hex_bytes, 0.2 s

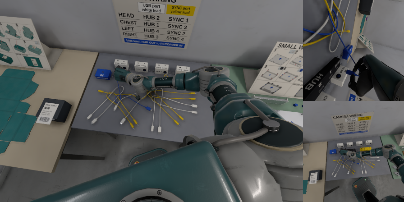R -173 650 492, -7 47 88, -100 1 -8, 2, tips 18 34 107, 18 58 109, 7 45 63, -10 43 56, -22 42 51. Base. Head -18 65. Camera 741, 0 91 41, 100 0 0

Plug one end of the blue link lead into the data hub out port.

81F8348A790280D870FFF800800800800800800800800800800800800800800800800800800800800
